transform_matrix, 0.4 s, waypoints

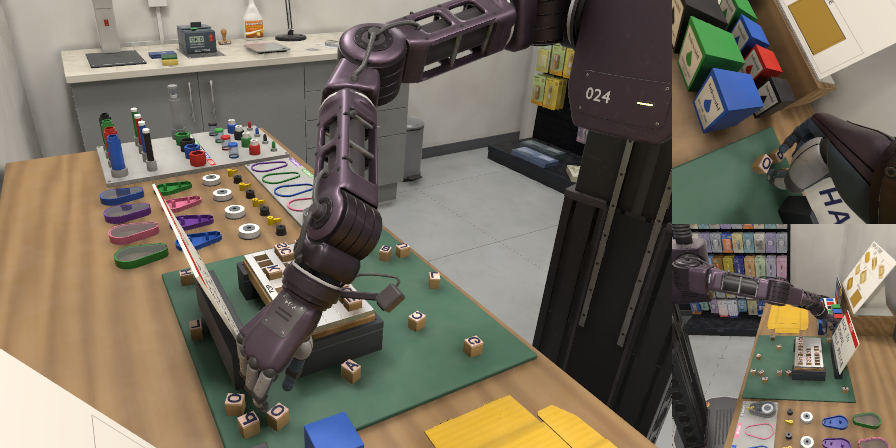R 642 -78 56, 3 -17 -98, 98 19 0, 14, tips 13 20 104, 13 58 105, 5 36 62, -8 34 56, -18 33 50. Base. Camera 867 297 491, -57 -68 -46, -77 64 0
matrix: -0.190 0.981 0.033 0.642 0.966 0.192 -0.172 -0.078 -0.175 -0.001 -0.985 0.056; gripper: 0.014; thumb: 0.013 0.020 0.104; index: 0.013 0.058 0.105; middle: 0.005 0.036 0.062; ring: -0.008 0.034 0.056; little: -0.018 0.033 0.050
base: 0.000 0.000 0.000

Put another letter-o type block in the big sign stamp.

matrix: -0.190 0.981 0.033 0.641 0.966 0.192 -0.172 -0.077 -0.175 -0.001 -0.985 0.030; thumb: 0.012 0.020 0.104
